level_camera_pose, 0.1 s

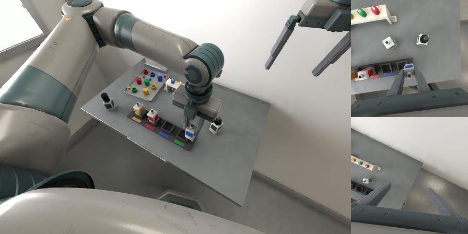R 364 267 379, 0 100 0, 97 0 -25, 128. L 58 437 259, 1 100 0, 85 -1 -52, 33. Base. Camera 536, 0 81 58, 100 0 0
R591567345500600500597500475128 L515609315501600500585499448033 B500500500

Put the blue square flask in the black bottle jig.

L501608324500600500586500448023
